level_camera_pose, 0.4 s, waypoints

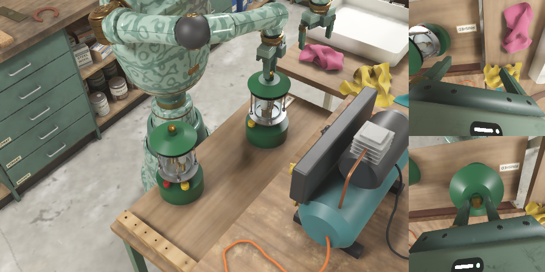R 159 910 1163, 0 100 1, 55 0 83, 34. L 333 901 1316, 0 100 0, 86 0 51, 110. Base. Camera 1209, -5 72 69, 100 6 0
R540728541500600501555500583034 L583725579500600500586500551110 B500500500

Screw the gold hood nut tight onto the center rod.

R540728541499600500519500598000
